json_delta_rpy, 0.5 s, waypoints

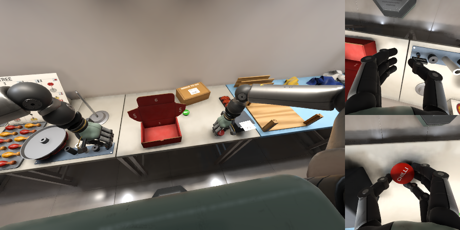R 459 -372 20, 1 0 -100, -3 100 0, 45, tips 0 -31 145, 23 28 147, 0 31 146, -23 7 146. L 413 273 151, 1 -16 -99, -3 99 -16, 24, tips 0 22 145, 23 -20 147, 0 -20 147, -23 -20 147. Base. Head -9 52. Camera 129 -12 666, 61 -9 -79, -15 -99 0

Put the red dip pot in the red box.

{"right": {"position": {"x": -0.1, "y": -0.3, "z": 21.2}, "grip": 0.24, "thumb": {"thumb_x": 0.0, "thumb_y": 5.6, "thumb_z": -0.9}, "index": {"index_x": 0.0, "index_y": -4.8, "index_z": -0.8}, "middle": {"middle_x": 0.0, "middle_y": -3.0, "middle_z": 0.0}, "ring": {"ring_x": 0.0, "ring_y": -2.8, "ring_z": -0.8}}, "left": {"position": {"x": -0.1, "y": 0.0, "z": 0.0}, "thumb": {"thumb_x": 0.0, "thumb_y": -0.7, "thumb_z": 0.0}, "index": {"index_x": 0.0, "index_y": -0.1, "index_z": 0.0}, "middle": {"middle_x": 0.0, "middle_y": 0.3, "middle_z": -0.1}, "ring": {"ring_x": 0.0, "ring_y": 0.2, "ring_z": 0.2}}, "base": {"forward": 0.1, "left": 0.1, "turn_left": 0.0}, "head": {"pan": 0.1, "tilt": 0.0}}
